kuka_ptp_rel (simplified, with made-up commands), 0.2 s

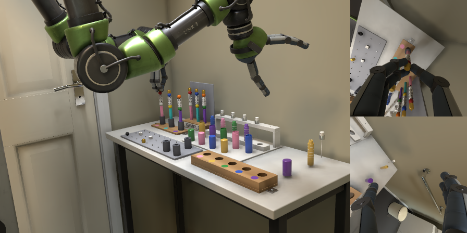R joints 16 2 118 9 -104 13, 578 -348 300, 78 -24 -58, 47 -39 79, 126, tips 0 -75 146, 12 74 147, -12 74 147. L joints 12 22 75 -10 -58 -164, 657 364 169, 0 0 -100, 90 44 0, 1, tips 0 11 145, 12 -10 147, -12 -4 146. Torso joints 779. Base. Camera -174 -952 416, 55 80 -24, 81 -58 -7

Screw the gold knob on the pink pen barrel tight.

R: PTP_REL {A1 0.02, A2 0.03, A3 -0.06, A4 0.01, A5 0.01, A6 -0.01}
L: PTP_REL {A1 -1.84, A2 1.27, A3 -1.97, A4 -11.13, A5 -4.85, A6 18.28}
L: GRIP(2.0)
L: SET_thumb({thumb_x 0.0, thumb_y 4.1, thumb_z 1.0})
L: SET_index({index_x 0.0, index_y -6.0, index_z 1.0})
L: SET_middle({middle_x 0.0, middle_y -2.2, middle_z -0.1})
